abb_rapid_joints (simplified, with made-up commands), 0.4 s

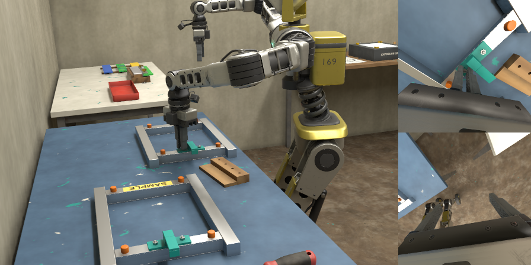R joints -25 116 28 98 114 -87 20, 403 -405 228, 0 0 -100, 0 -100 0, 110. L joints 91 60 -104 109 -93 78 97, 415 273 52, 0 0 -100, -74 67 0, 9. Torso joints 418. Base. Camera 221 1638 533, 10 -95 -31, -100 -9 -5
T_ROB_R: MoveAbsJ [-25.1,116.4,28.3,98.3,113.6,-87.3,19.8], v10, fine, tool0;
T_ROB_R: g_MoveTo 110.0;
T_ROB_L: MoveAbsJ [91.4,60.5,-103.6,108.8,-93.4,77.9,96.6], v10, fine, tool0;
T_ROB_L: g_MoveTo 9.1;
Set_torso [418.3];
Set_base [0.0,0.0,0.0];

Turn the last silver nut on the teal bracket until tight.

T_ROB_R: MoveAbsJ [-25.2,116.3,28.2,98.4,113.5,-87.1,19.9], v10, fine, tool0;
T_ROB_L: MoveAbsJ [91.2,60.4,-103.6,108.6,-93.4,77.8,50.4], v10, fine, tool0;
T_ROB_L: g_MoveTo 0.1;
Set_torso [419.7];
Set_base [-0.1,0.0,0.0];
